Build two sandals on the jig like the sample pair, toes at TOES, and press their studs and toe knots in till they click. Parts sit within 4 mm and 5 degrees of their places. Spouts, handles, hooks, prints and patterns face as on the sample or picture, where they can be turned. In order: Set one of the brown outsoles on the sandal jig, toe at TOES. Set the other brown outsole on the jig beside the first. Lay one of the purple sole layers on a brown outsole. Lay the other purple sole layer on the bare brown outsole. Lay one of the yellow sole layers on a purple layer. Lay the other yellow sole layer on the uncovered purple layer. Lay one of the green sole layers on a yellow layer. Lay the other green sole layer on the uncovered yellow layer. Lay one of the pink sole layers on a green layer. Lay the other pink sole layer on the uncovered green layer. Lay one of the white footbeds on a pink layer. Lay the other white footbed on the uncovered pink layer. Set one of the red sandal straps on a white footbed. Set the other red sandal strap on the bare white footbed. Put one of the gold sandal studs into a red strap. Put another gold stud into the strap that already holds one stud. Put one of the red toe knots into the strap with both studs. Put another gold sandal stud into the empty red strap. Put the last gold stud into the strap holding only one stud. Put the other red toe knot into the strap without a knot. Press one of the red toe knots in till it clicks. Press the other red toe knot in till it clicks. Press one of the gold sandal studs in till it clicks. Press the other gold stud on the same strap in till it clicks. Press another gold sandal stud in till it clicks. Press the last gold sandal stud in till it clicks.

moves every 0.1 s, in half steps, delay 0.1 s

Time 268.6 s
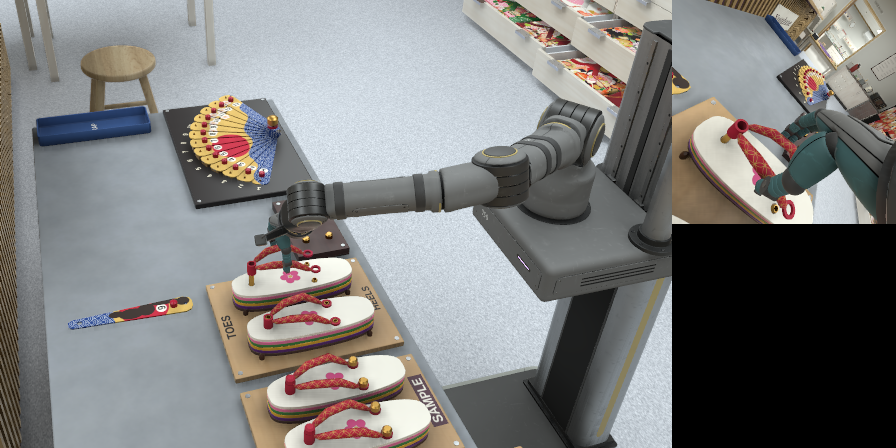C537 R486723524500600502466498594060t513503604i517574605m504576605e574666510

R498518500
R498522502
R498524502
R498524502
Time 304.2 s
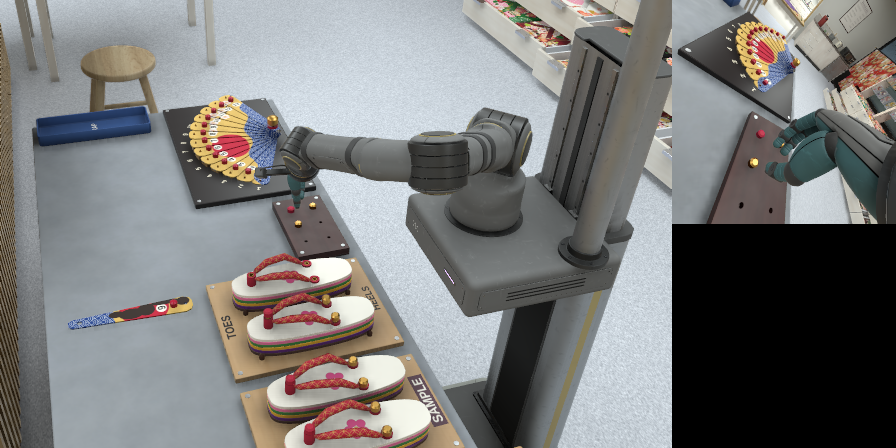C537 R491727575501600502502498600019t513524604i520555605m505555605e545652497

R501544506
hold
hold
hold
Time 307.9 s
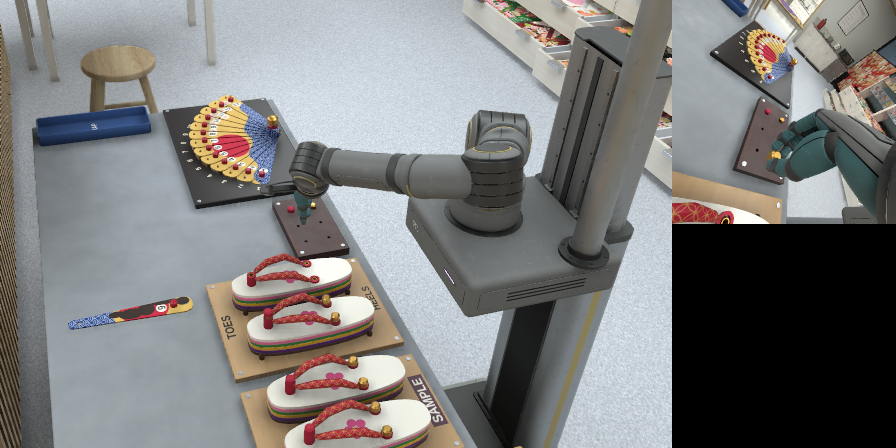C537 R496719545499600503501497600010t513528605i520550605m506550605e568653487

R511544421
R507544454
R501532480
hold
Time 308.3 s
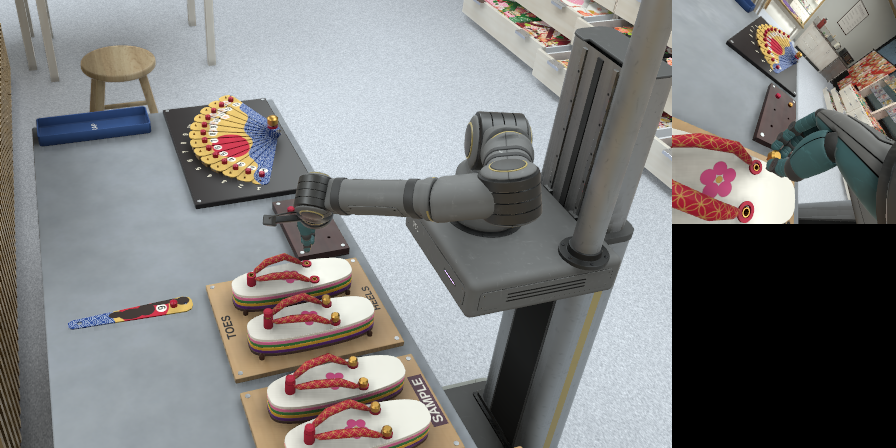C537 R498725535500600503501497600010t513528605i520550605m506550605e572657485

R500508498
hold
hold
hold
R498508500
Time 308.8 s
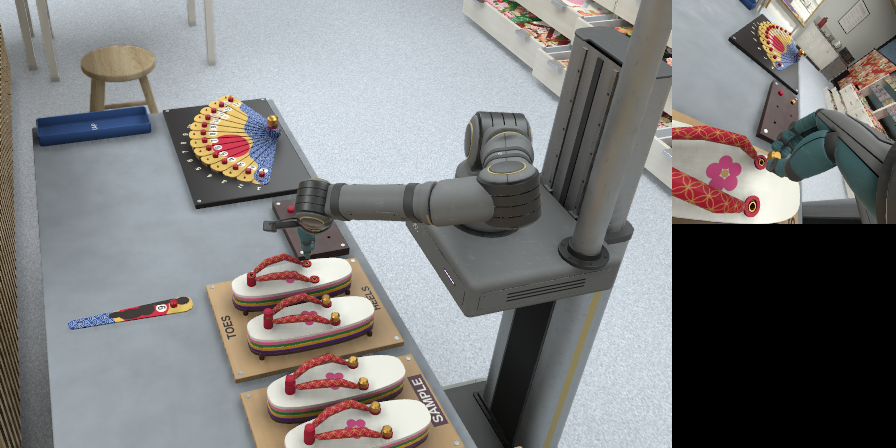C537 R498726535500600502501498600010t513528605i520550605m506550605e572657485

R496514499
R496518499
R496516501
R498514502
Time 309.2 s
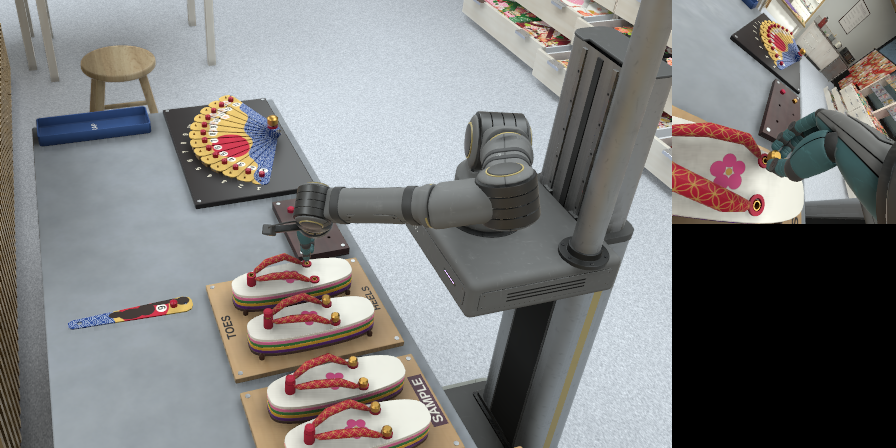C537 R498728534500600502501498600010t513528605i520550605m506550605e571658485

R498512502
hold
hold
hold
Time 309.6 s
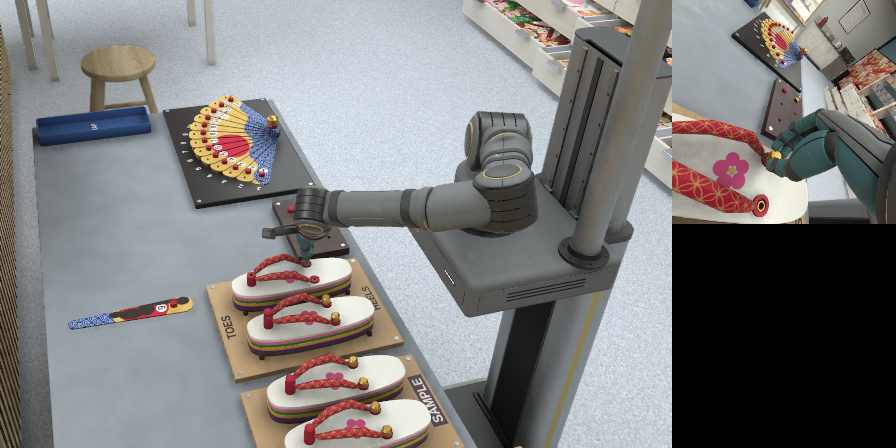C537 R497730534500600502501498600010t513528605i520550605m506550605e571659485

Rt500506498m499496498
Rt500512496i499495499m499494497
R500506500t501518493i499492497m499491495
R500510500502500500500i499491497
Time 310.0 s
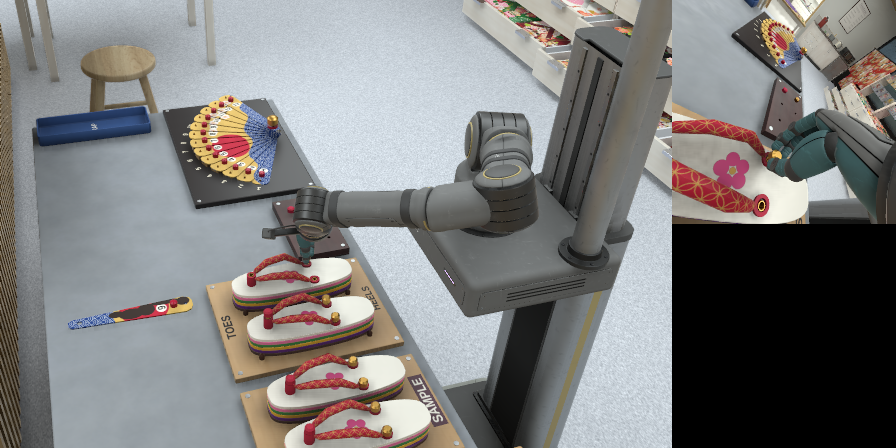C537 R497730534500600502501498600008t513529604i520550605m505549605e571659485

R500512500504500499500m500490496
R500514500t501517494
R498514498504500499500
Rm500490495
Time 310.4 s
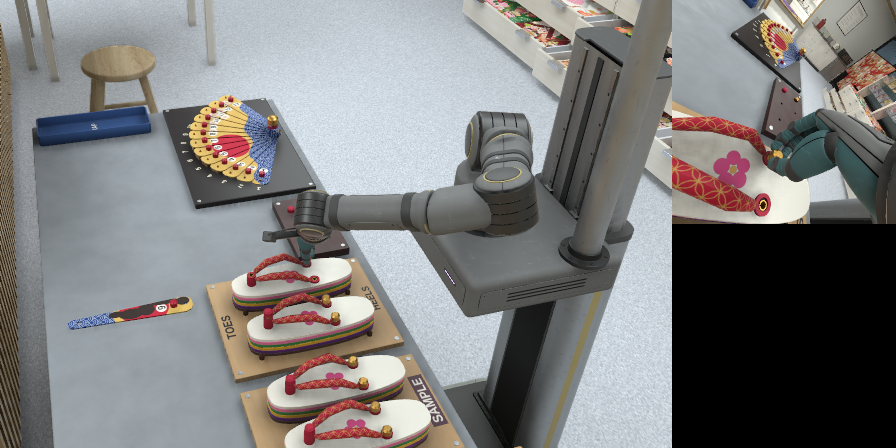C537 R498731534500600504501496600007t513530604i521549605m505549605e571660484

hold
hold
hold
R496504501
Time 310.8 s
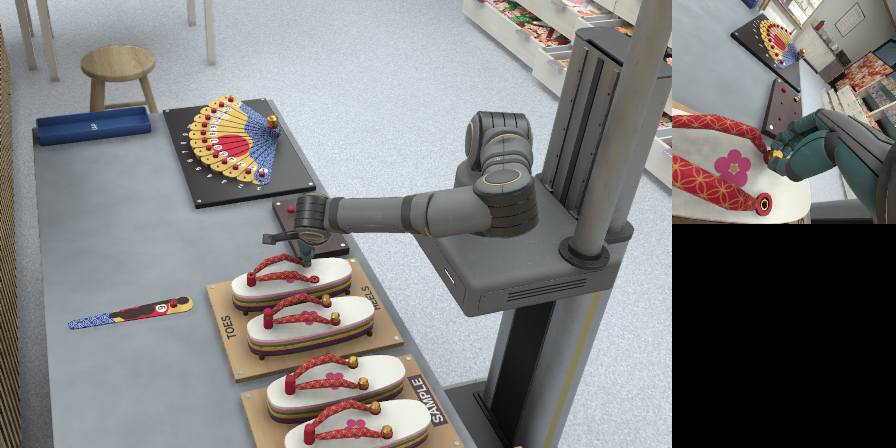C537 R498731534500600505501495600007t513530604i521549605m505550605e571661484

R496502501
hold
hold
R498502500t502513496i498494498m499492497
Rt501504499i499498500m500497499
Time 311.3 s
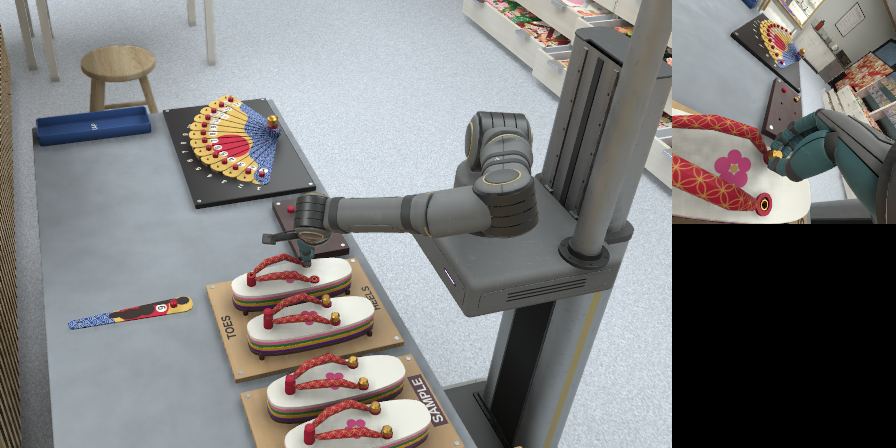C537 R498731534500600505501495600007t513530604i521549605m505550605e571661484

Rt500499500i500501500m500501500
Rt500499500i500501500
Rt500498500i500502500m500502500
Rt500498500i500502500m500502500
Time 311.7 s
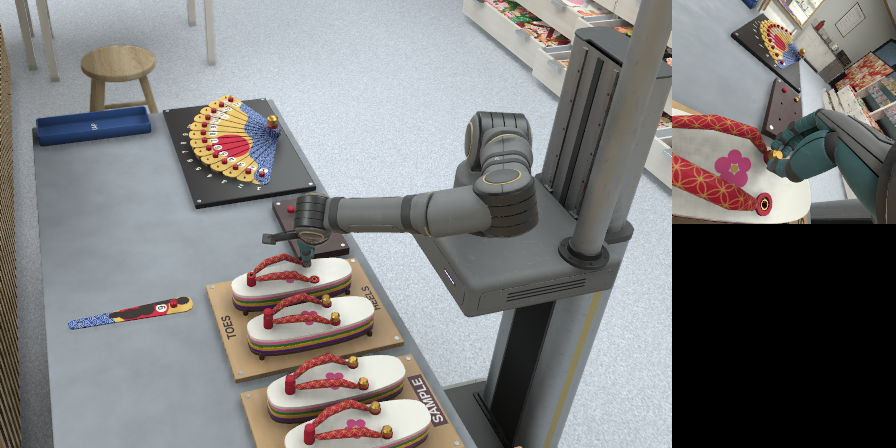C537 R498731534500600505501495600011t512528604i521551605m505551605e571661484

Rt500497500i500503500m500504500
hold
Ri500502500m500501500
hold
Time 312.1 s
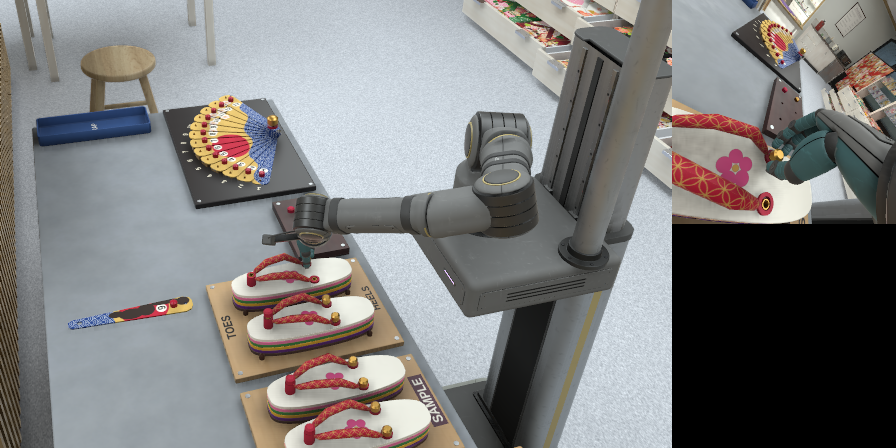C537 R498731534500600505501495600017t512525604i521554605m505555605e571661484

R498498502t500499500i499501500
R498486502m500501500
R499470504m500501500
R498448514500502500500
R499434533500504500500
